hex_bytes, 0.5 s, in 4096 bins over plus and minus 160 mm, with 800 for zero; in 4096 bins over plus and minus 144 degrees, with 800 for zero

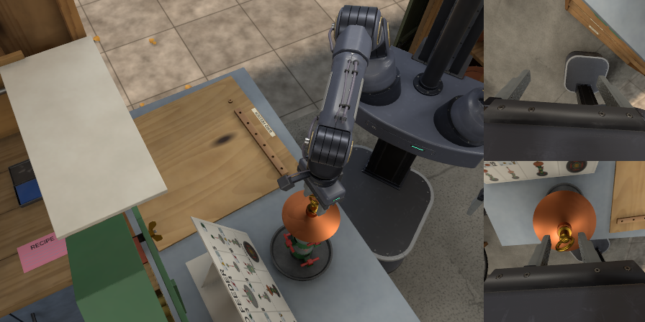R 166 987 500, 0 100 0, -47 0 88, 44. L 577 1004 455, 0 100 0, -85 0 53, 110. Base. Camera 1306, 0 85 52, 100 0 0

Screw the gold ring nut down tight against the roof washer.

7FE7FC8038027FD46BF5B800800800800800800000800800800
